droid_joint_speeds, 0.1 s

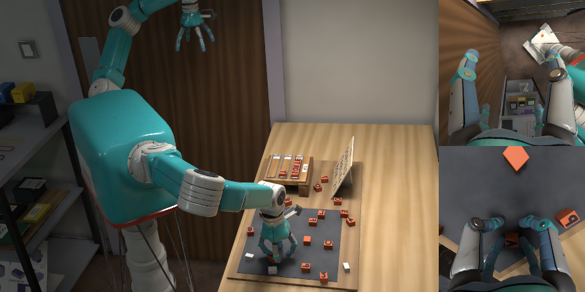R joints 88 113 -117 129 -96 53 -21, 285 -481 31, 9 2 -100, -60 -79 -7, 39, tips 0 -27 123, 25 0 123, 0 26 123, -26 0 123. L joints 126 72 -88 85 -56 111 -47, 419 301 419, 0 0 -100, 0 -100 0, 126, tips 0 73 123, 73 0 123, 0 -73 123, -73 0 123. Torso joints 444. Base. Camera -295 -1533 1092, 33 80 -50, 89 -44 -11

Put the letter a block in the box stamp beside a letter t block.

[0.00, 0.00, 0.00, 0.00, 0.00, 0.00, 0.00, 0.75, 0.000, 0.014, -0.010, -0.043, 0.000, -0.024, 0.000, -0.046, -0.014, 0.046, 0.000, -0.014, 0.00, 0.00, 0.00, 0.00, 0.00, 0.00, 0.00, 0.00, 0.000, 0.000, 0.000, 0.000, 0.000, 0.000, 0.000, 0.000, 0.000, 0.000, 0.000, 0.000, 0.000, 0.000, 0.000, 0.00]
